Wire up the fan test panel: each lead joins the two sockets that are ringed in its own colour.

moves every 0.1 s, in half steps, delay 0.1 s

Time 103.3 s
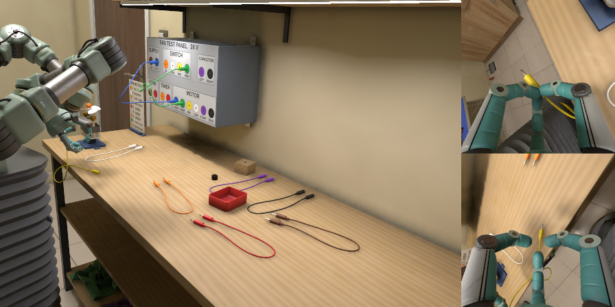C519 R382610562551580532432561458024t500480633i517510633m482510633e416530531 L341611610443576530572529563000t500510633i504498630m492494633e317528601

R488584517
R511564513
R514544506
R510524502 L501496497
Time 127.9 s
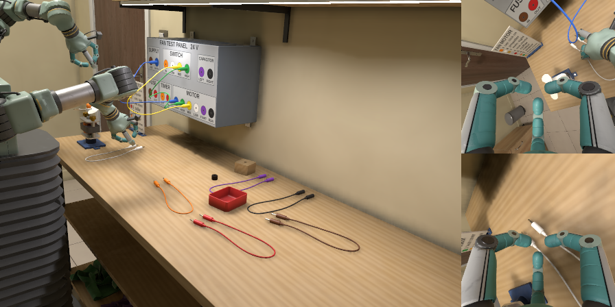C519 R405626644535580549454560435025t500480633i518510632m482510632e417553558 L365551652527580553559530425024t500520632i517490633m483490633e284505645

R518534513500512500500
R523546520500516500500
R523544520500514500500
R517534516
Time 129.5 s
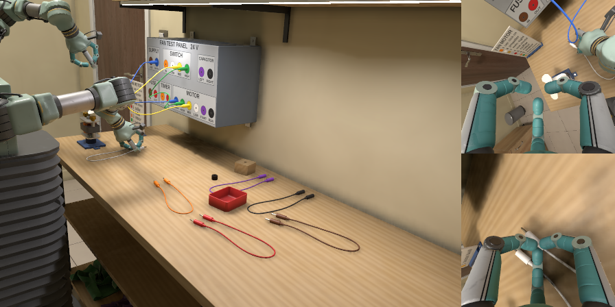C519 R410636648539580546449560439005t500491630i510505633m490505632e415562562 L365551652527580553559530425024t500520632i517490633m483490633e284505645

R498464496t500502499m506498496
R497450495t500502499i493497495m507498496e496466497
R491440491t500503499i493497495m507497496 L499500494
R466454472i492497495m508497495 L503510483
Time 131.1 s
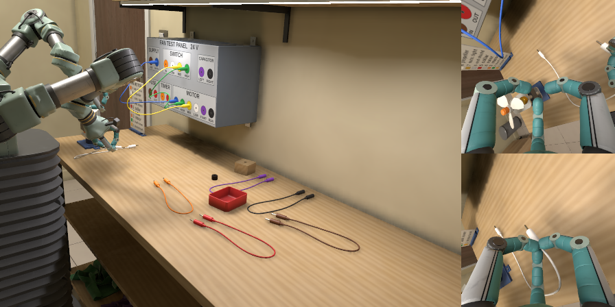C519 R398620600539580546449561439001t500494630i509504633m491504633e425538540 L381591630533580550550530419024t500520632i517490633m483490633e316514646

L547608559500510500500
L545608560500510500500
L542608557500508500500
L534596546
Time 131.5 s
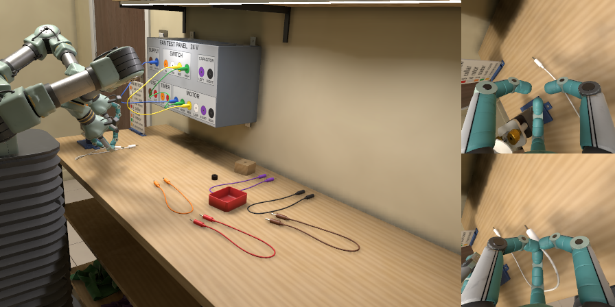C519 R399619597539580546449560439001t500494630i509504633m491504633e426537537 L389610640536580548545530416024t500520632i517490633m483490633e323527653

Ri485492488 L526580534
L518558522
L512540514
hold
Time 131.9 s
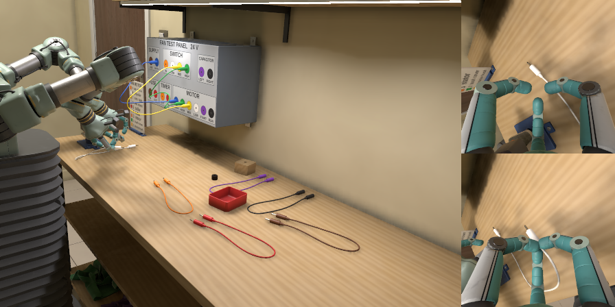C519 R399619597539580546449560439001t500494630i509504633m491504633e426536537 L394624646536580548544530416024t500520632i517490633m483490633e327539657

L501506502
hold
hold
L505510506500496500500
L512522516500490500500
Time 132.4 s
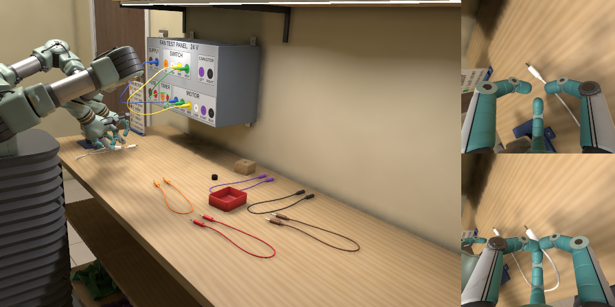C519 R399619597539580546449560439001t500494630i509504633m491504633e426536537 L395626647536580548544530416024t500520632i517490633m483490633e328541657

L521534525500484500500
L524536531500480500500
L520534528500482500500
L515528522
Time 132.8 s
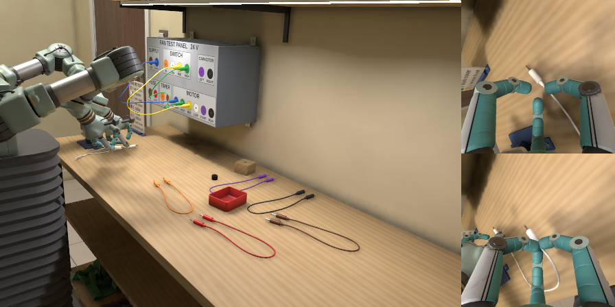C519 R399619597539580546449560439001t500494630i509504633m491504633e426537537 L398631651532580550550530419024t500520632i517490633m483490633e331546657

L509522513
L504514509501498497500
L503508505
hold
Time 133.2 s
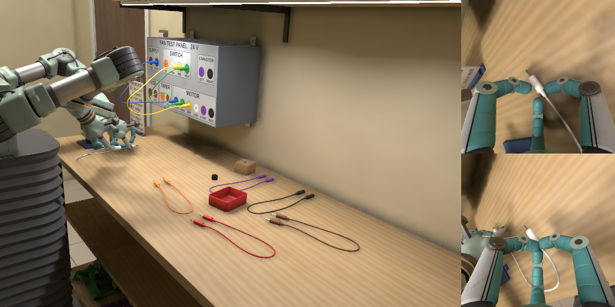C519 R399619597539580546449560439001t500494630i509504633m491504633e426536537 L400635654530580552555530422024t500520632i517490633m483490633e333550657

hold
Lt500497501i496502500m504502500
L500502500501500502500t500496501m504503500
Li496503500m504503500
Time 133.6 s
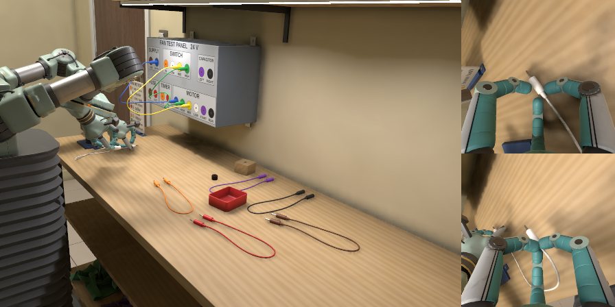C519 R399619596539580546449560439001t500494630i509504633m491504633e426537537 L400636654531580552555530422022t500519632i517490633m484490633e333550657

L497502499t500496500i496503500m504503500
Lt500496500i496503500m505503500
Lt500496500i495502500m505503500
Lt500501500i495502500m500500499
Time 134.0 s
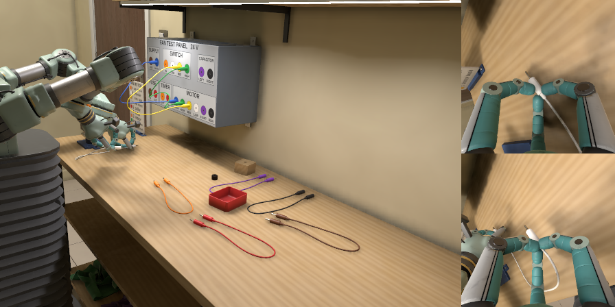C519 R399619596539580546449560439001t500494630i509504633m491504633e426537537 L400636654530580552555530422011t500514633i512494633m489493633e334550657

Lt500497497i495502496m505503495
Li496502497m505504495
hold
Li499501500m504504497
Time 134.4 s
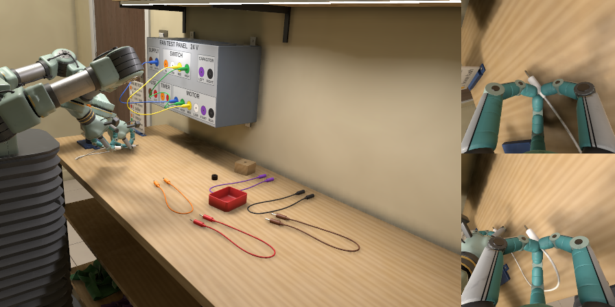C519 R399619597539580546449560439001t500494630i509504633m491504633e426537537 L400636654530580552555530422007t500514632i508495631m490493632e334550657

Lm503503498
Li500501501
hold
Lt500496498i499501501m503504497
L499494498
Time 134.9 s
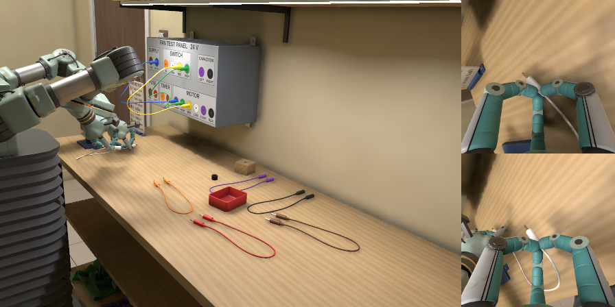C519 R399619597539580546449560439001t500494630i509504633m491504633e426537537 L400636655530580552555530422006t500513632i508496630m491494632e334550657

R499496498 L499488498t500495497i498502500m505505496
R499482498 L499478498i497502499m506505495
R499462498 L499466498t500494495i496503498
R499436498 L496450497t500493495m507506494
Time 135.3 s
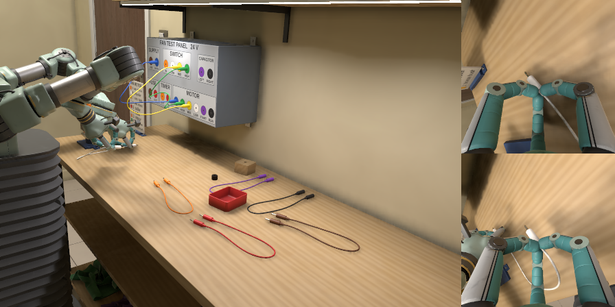C519 R399618597539580546449560439001t500494630i509504633m491504633e426536537 L400634655530580552555530422004t500512632i507497630m492495632e333549657

R499414498503502501500 L495438494t500495498i496502498m507504496
R503392496504504500500e489434445 L486422480501502497500t500494497i494502496m508505494
R508376494509506500500e487430433 L474412461502506495500t500493496i494503496m509506493
R517366489515510499500e488432421 L460412437503510492500i494503496
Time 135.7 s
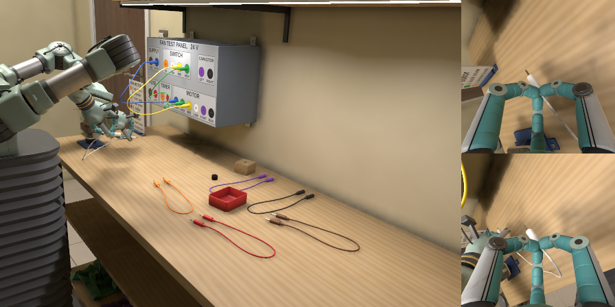C519 R399603596540579546448561440001t500494630i509504633m491504633e425528530 L399624653531580552555530422002t500511632i506498629m492495632e331543656

R525366483520514499500e492444412 L449416420504514489500
R539370479523516497500 L446420413505516487500
R550378475526518498500 L450418413505518484500
R565388470528518497500 L465408424505520482500t500492495i493503496m511507492
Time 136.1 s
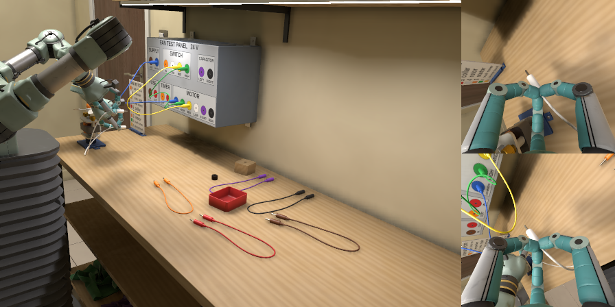C519 R404581594544573552444568452001t500494630i509504633m491504633e423517516 L391610640541576551550528418001t500511632i505498629m492495632e325532654

R578402464528518497500 L479398435505522482500t500491494i492504494m512508490
R587432459523514497500 L496386451503522483500t500490493i490505493m513509489
R590460460519512497500 L506380462500522482500t500493495i494503496m510507492
R576486465513508498500e523534429 L516378474500520482500
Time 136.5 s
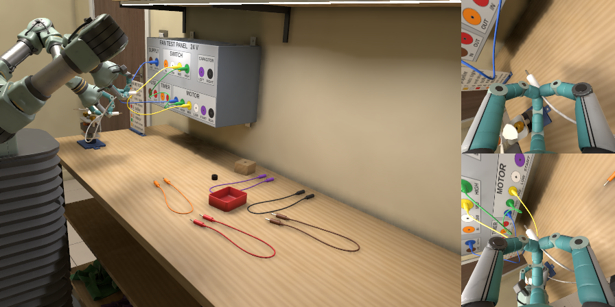C519 R417566588550565558441574468001t500494630i509504633m491504633e425516498 L388592630554570546542525413001t500511632i505498629m492495633e318522651

R558498473e515528450 L522378480498518483500
R530500485 L525386488499516485500
R513500494502502499500 L522398489499512489500
L519420493498510492500
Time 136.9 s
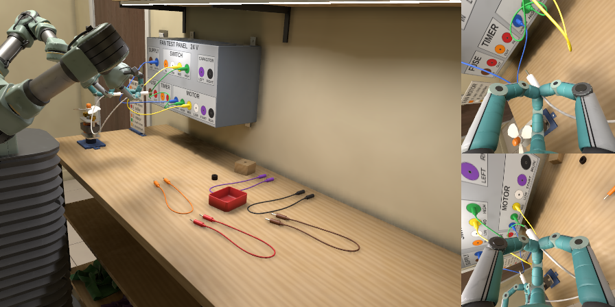C519 R427565584552562559440576473001t500494630i509504633m491504633e428521487 L393573626565565540535521409001t500511632i505498629m492495633e308515651

L513440494e482486491
L507464496e490490494
hold
hold
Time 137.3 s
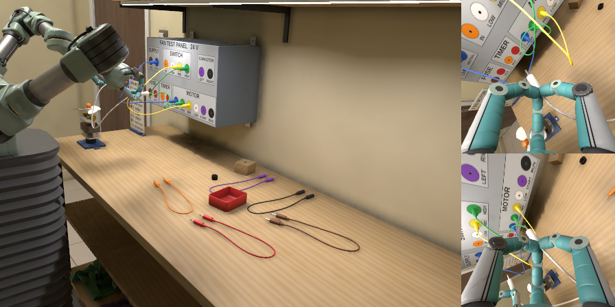C519 R427565584552562559440576474001t500494630i509504633m491504633e428522487 L395563625568563537532519407001t500511632i505498629m492495633e304512649

hold
hold
hold
hold
R497498499 L496500502
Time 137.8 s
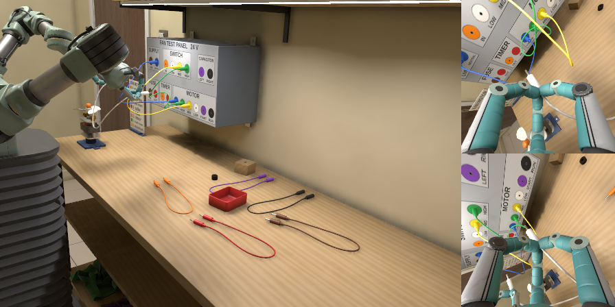C519 R427565584552562559440576474001t500494630i509504633m491504633e428521487 L395563625568563537532519407001t500511632i505498629m492495633e304512649

hold
hold
hold
hold
hold
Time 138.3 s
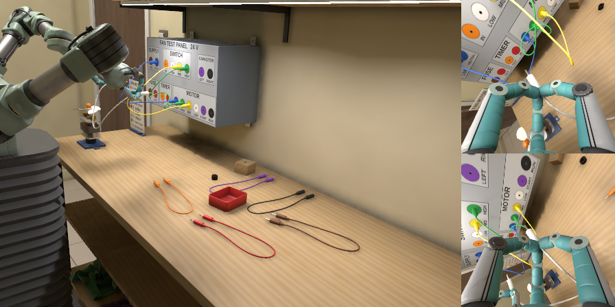C519 R427565584552562559440576474001t500494630i509504633m491504633e428521487 L395563626568563537532519407001t500511632i505498629m492495633e303512649

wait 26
R499498498 L500494500
R514506488 L512482501
R535516476 L529464504503498501500
R561534461 L555446511504496504500
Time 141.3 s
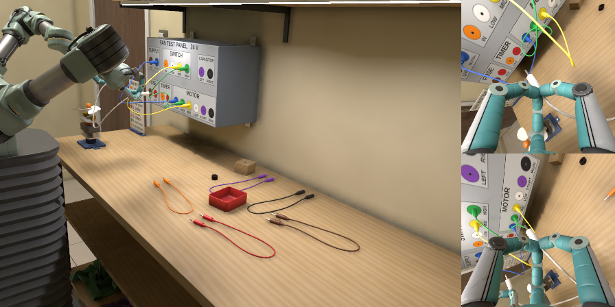C519 R428566584552561559440576474001t500494630i509504633m491504633e428522487 L396562626568563537532519407001t500511632i505498629m492495633e304512649

R574550461 L576436518505492506500
R561564497 L595438533504490509500
R538568546e527536549 L604446549504490509500
R526558592e523520596 L608462565504492507500
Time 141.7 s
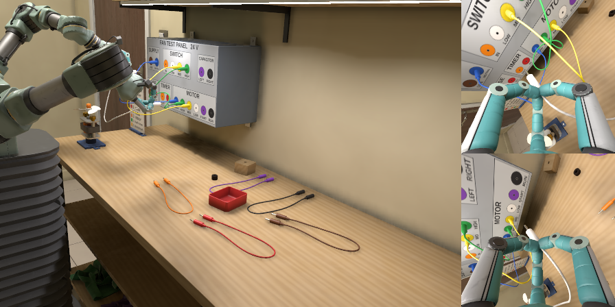C519 R440575580552562559440576474001t500494630i509504633m491504633e432531479 L409552629563565542536523410001t500511632i505498629m492495633e311509644

R531542616e517516612 L602474575502494504500t500492495i493503495m511507491
R553526617e515522602 L586486571t500491494i491504494m512508490
R573512607500500500500 L570490557502498499500t500490493i490505493m514509488
R579502584 L551494540
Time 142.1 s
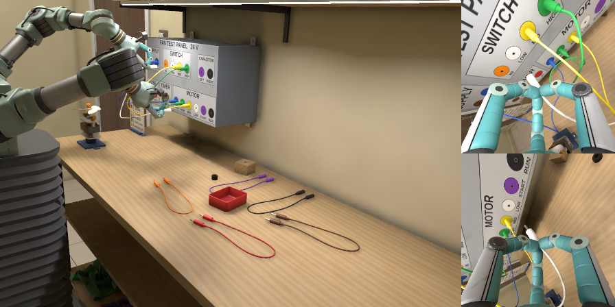C519 R447583598552562559440576473001t500494630i509504633m491504633e436534495 L426549642560567544538525411001t500510632i505498630m492494633e323511639

R571498563 L533496526t500491494i492504494m512508490
R553496543 L516496514t500493495i493503496m510507492
R535494530
R520494517m515493488
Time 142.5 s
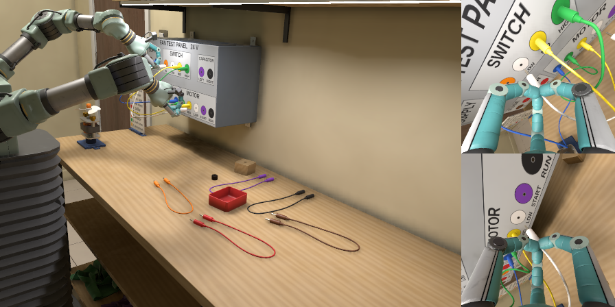C519 R459583609552562559440575473001t500494630i509504633m491504633e437538505 L433548646560566545538526411001t500510633i505498630m492494633e329514638

hold
L497498499
hold
hold
hold
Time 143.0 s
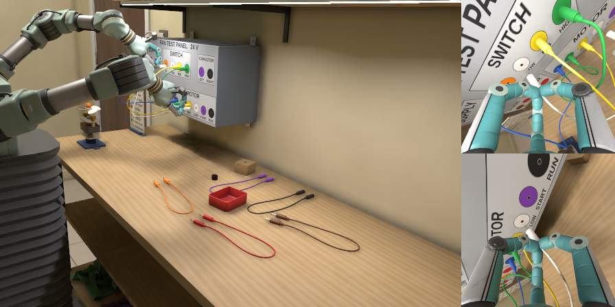C519 R461583611552562559440576473001t500494630i509504633m491504633e437539506 L433548646560566545538526411001t500510633i505498630m492494633e329514638

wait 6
L498496501
R503496501 L504492503
R509496505500498500500 L511488504
R510496506 L513490505
R511498508 L512494505
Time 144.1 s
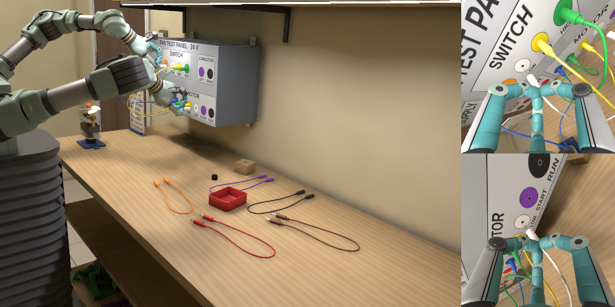C519 R461583611552562559440576473001t500494630i509504633m491504633e437539506 L433548647560566545538526411001t500510633i505498630m492494633e330514638

R507498510 L506498508
R505500511 L502500508
R505498511 L500502509
R509496509 L500504509
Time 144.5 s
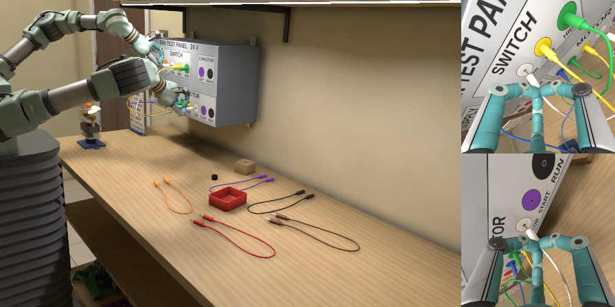C519 R463583613551562559440575473001t500494630i509504633m491504633e437540508 L436547648560566545538526411001t500510633i505498630m492494633e331515637

L501504506
R504496503 L502502504
L504498503
L506494504
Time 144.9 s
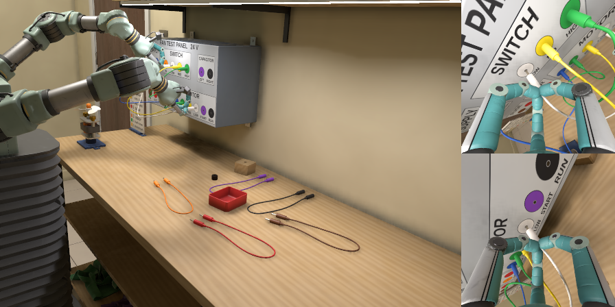C519 R464583614551562559440575473001t500495630i509504633m491504633e437541508 L436548649560566545538526411001t500510633i505498630m492494633e332516638

hold
hold
Lt500491494i492504494m512508490
Lt500490493i491504493m513508489
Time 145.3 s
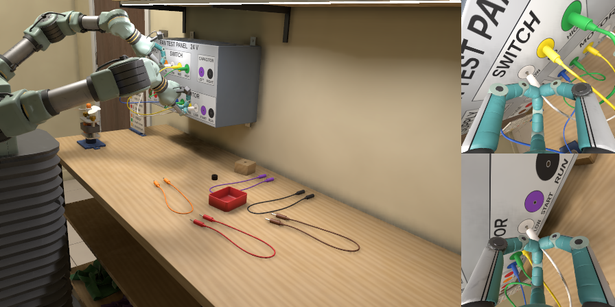C519 R464583614551562559440575473001t500495630i509504633m491504633e437541509 L437548649560566545538526411001t500510633i505498630m492494633e333516637

Lt500489493i490505492m514509488
hold
hold
R504498503 L502498504
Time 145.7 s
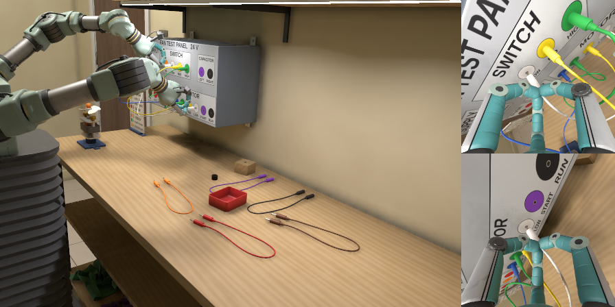C519 R464583614551562559440575473001t500495630i509504633m491504633e437541509 L437548649560566545538526411001t500510633i505498630m492494633e333516637

R510498506 L505498506
R513498509 L510498511
R517498512 L513498513
R517500512e497500517 L514498515
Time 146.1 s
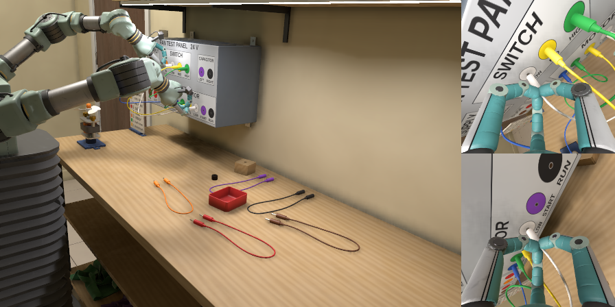C519 R466583614551562559440575473001t500495630i509504633m491504633e437541509 L438548650560566545538526411001t500510633i505498630m492494633e334516637

R520498513e497502517 L515498517
R522500514 L517502521
R523500515 L517502521
hold
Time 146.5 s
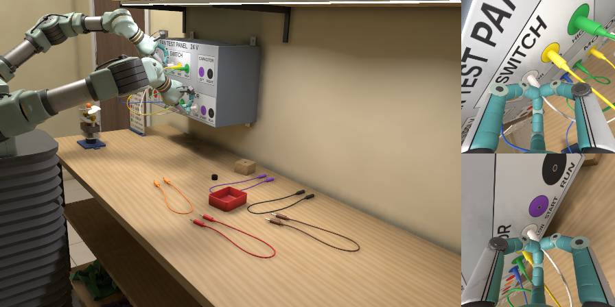C519 R467582615551562559440575473001t500496629i509505633m491505633e437541511 L440547651560566545538525411001t500510633i504498629m492494633e336518636

R514500511 L513500518
hold
hold
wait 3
R509500505 L506500513
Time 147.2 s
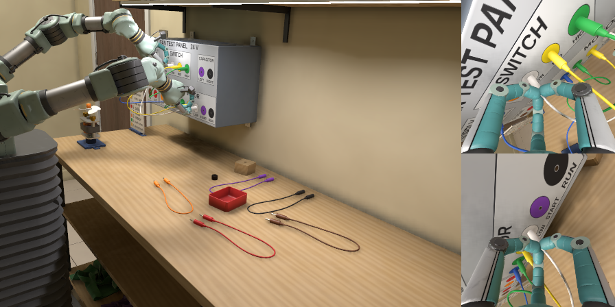C519 R468582616551562559440575473001t500496629i509506633m491506633e437542512 L440547651560567544538526411001t500511632i504498629m491494634e337519636

R503500501t500502498i488492490m512493490 L500502509t500492494i494503495m512508490
R502500499t500494501i497498495m503498495 L496502506t500500497i503498500m503502495
R500500500t500486504i506503499m494503499 Lt500507500i511493503m494497499
Rt500485504i509505500m492505500 L496500504t500509501i513492504m491495500
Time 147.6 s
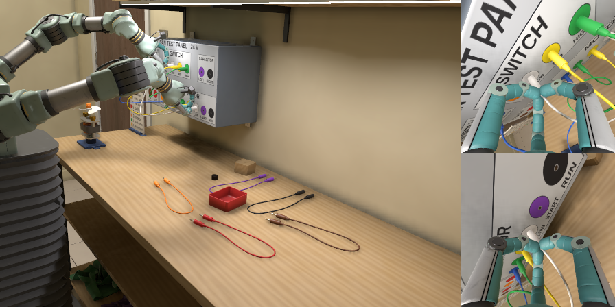C519 R468583616551562559440575473003t500493629i509505632m490505632e437541511 L440548652560566545538526411003t500512631i505498629m491495632e336518637

R496498497t500486505i510505502m491505502 L494498501t500509502i513492504m490494501
R492494493t500494501i505503501m495503501 L490492494t500504501i508495503m495497501
R486484485t500499500 L485484487i502498501
R480474477m501500500 L478476482
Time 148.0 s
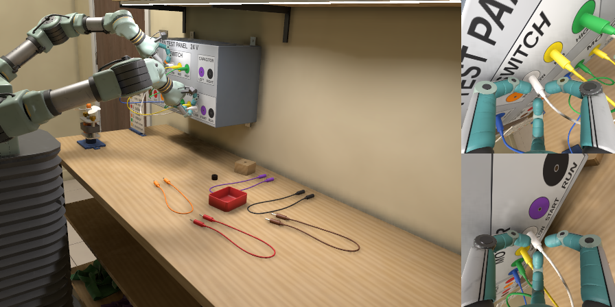C519 R468583616551562559440575473026t500479633i518510633m482510633e437541510 L440548652560566545538526411025t500521633i518490633m482490633e335517637

R472466467m501500500 L470470479
R464460446t500501500 L455464469
R459460422 L443464457i500501500
R460466397 L424468442
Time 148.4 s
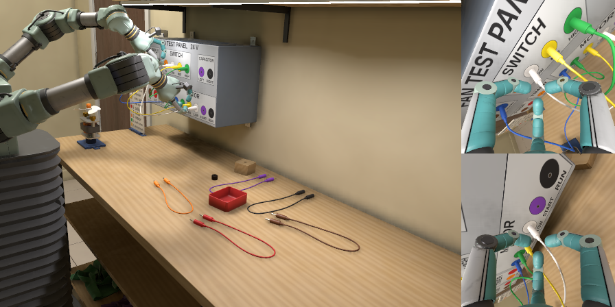C519 R464578609551562559440576473025t500480633i518510633m483510633e437538505 L434543648560566545538526411025t500520633i518489633m482490633e331514636

R462478378e492488390 L412476430
R451490375 L403484425
R433498386 L402490424
R402504419 L403496425
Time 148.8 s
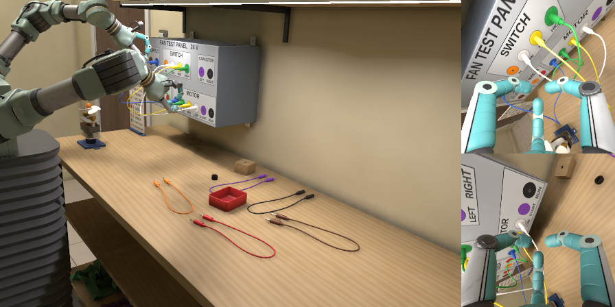C519 R456574589552562560440576473024t500480633i518510633m483510633e435535487 L420539637560566545538526411025t500520633i518490633m482490633e320507636

R383504453 L404500427
R380502483e487464524 L415502437
R392502502e486456545 L430502450
R417500508 L448502463
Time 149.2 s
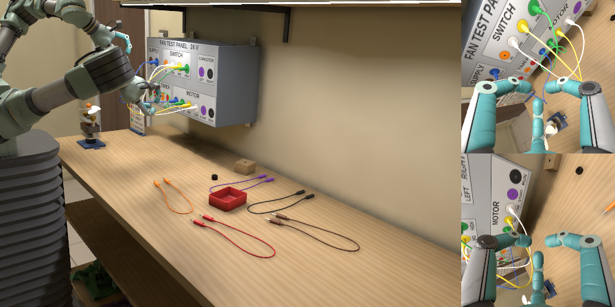C519 R438575581552561560441576473024t500480633i518510633m483510633e433533480 L405540625560566545538526411025t500520633i518490633m482490633e310501635

R441500507 L464500473
R468498503 L479500484
R485498501
hold
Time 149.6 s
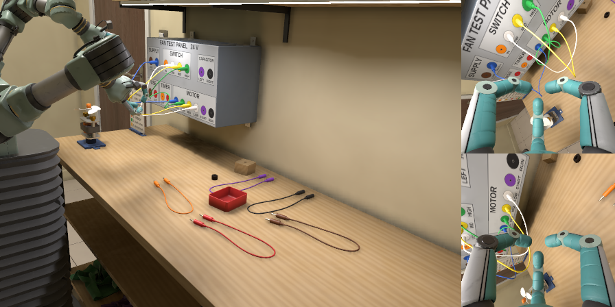C519 R429575582552562559440576473024t500480633i518510633m483510633e431527486 L399540621560566545538526411025t500520633i518490633m482490633e306499634

hold
hold
B500497499
B501489497
B501477494
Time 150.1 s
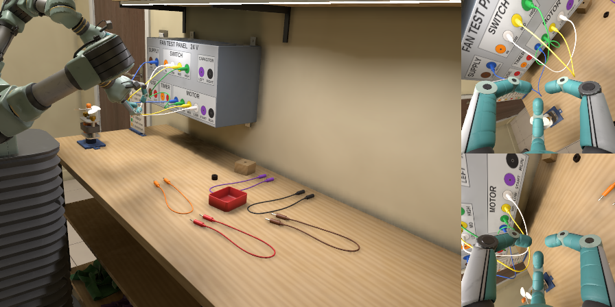C519 R429576582552562559440576473024t500480633i518510633m483510633e431527486 L399540620560566545538525411025t500520633i518490633m482490633e306499634

B502464490
B502453487
B503444484
B503439483
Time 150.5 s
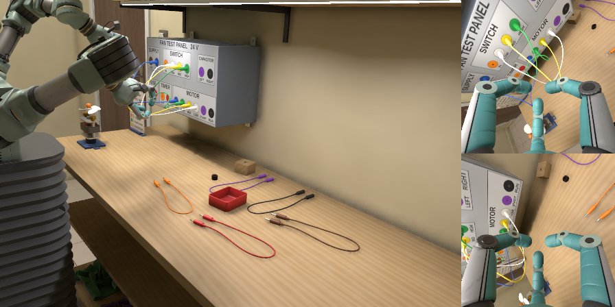C519 R440576566553562557439575475024t500480633i518510633m483510633e439527473 L412540605562566543535526410025t500520633i518490633m482490633e318499624

B503436482
B503436482
B503438483
B503443484
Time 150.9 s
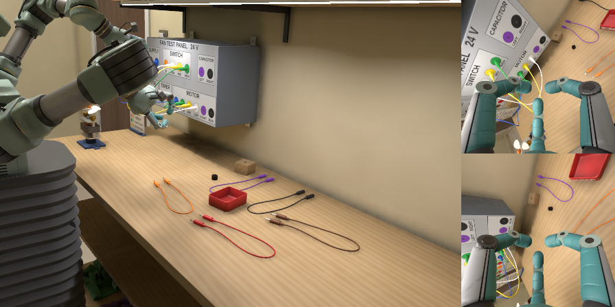C519 R459576539556562555438575478024t500480633i518510633m483510633e452527447 L433540580564566540531526408025t500520633i518490633m482490633e339499604

B502450486
B502460489
B502472492
B501485496
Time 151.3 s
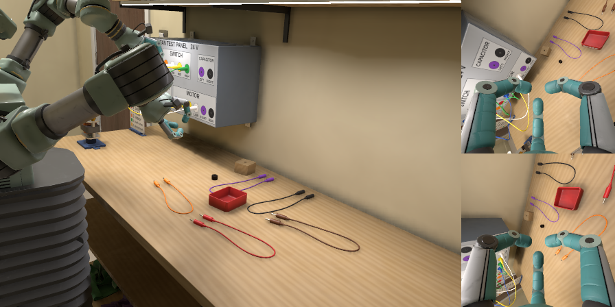C519 R472576518558562553437575480024t500480633i518510633m483510633e462527426 L448540559565566538527526407025t500520633i518490633m482490633e355499587

B501492498
B502489497
B504478494
B506465490
